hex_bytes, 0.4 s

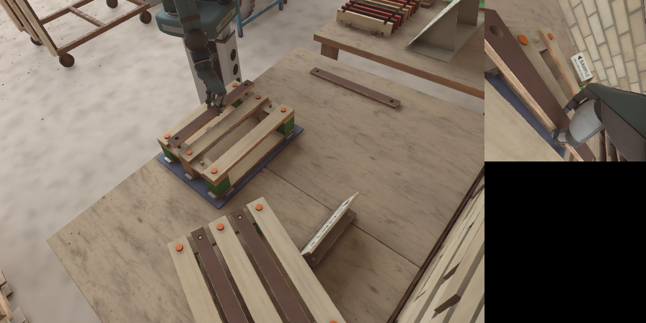R -190 744 854, -28 93 -24, 68 1 -73, 21, tips 15 22 124, 15 71 125, 7 45 63. Base. Camera 1738, -9 77 63, 99 12 0

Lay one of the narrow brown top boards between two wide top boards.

7F180583C800800800F0E800800800800800800800800800800800800
